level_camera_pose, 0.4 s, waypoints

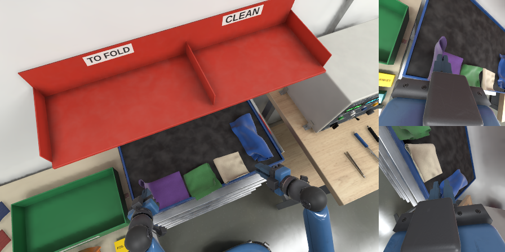R 256 874 243, -50 62 60, -8 -73 68, 13. L -180 880 150, -9 72 69, 84 -31 44, 2. Base. Camera 991, -2 90 44, 100 2 0
R564718311450562560492427568013 L455720288491572569584469544002 B500500500

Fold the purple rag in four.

R564718311450562561491427568013 L463719291473573562589494545000
